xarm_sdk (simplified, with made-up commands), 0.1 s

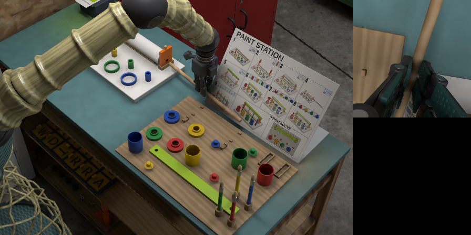R 827 -272 64, 0 1 -100, 100 -2 0, 13. Base. Camera -153 -1259 1407, 44 51 -73, 76 -65 0
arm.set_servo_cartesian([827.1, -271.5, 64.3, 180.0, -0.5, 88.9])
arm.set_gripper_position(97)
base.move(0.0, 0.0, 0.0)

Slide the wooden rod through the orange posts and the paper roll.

arm.set_servo_cartesian([826.3, -262.5, 64.9, 179.9, -0.5, 89.0])
arm.set_gripper_position(0)
